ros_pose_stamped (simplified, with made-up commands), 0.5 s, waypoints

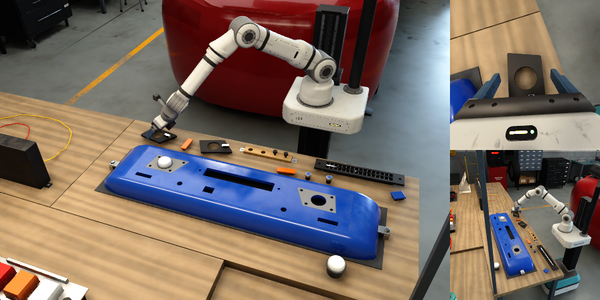R 441 -605 46, -13 -59 -80, -98 22 0, 102. Base. Camera 1667 211 1060, -73 -30 -62, -36 93 -2
pose: {position: {x: 0.4412, y: -0.6047, z: 0.0460}, orientation: {x: 0.594, y: -0.740, z: 0.198, w: 0.246}}
gripper: {position: 0.1020}
base: {forward: 0.0000, left: 0.0000, turn_left: 0.000}

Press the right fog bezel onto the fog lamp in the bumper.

pose: {position: {x: 0.4414, y: -0.6052, z: 0.0284}, orientation: {x: 0.594, y: -0.740, z: 0.198, w: 0.245}}
